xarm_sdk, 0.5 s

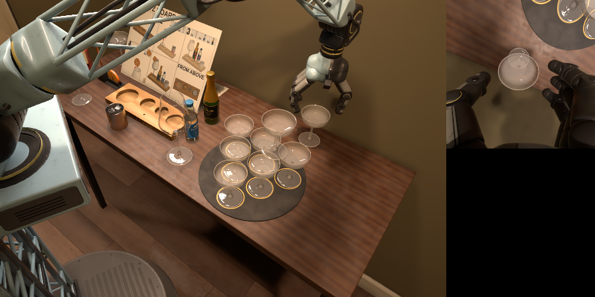R 862 19 156, -1 0 -100, -74 67 1, 111, tips 0 -67 176, 30 56 178, 0 67 178, -30 56 178. Base. Camera 223 -586 832, 32 61 -72, 89 -46 0
arm.set_servo_cartesian([861.7, 18.6, 155.7, 179.3, -0.3, -132.1])
arm.set_gripper_position(619)
arm.move_thumb(0.0, -67.4, 176.2)
arm.move_index(30.3, 56.3, 178.4)
arm.move_middle(0.0, 66.9, 177.8)
arm.move_ring(-30.3, 56.1, 178.3)
base.move(0.0, 0.0, 0.0)

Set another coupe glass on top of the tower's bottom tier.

arm.set_servo_cartesian([865.2, 19.3, 151.0, 179.6, -0.1, -132.1])
arm.set_gripper_position(618)
arm.move_thumb(0.0, -67.0, 176.2)
arm.move_index(30.3, 55.6, 178.4)
arm.move_middle(0.0, 66.2, 178.4)
arm.move_ring(-30.3, 55.9, 178.2)
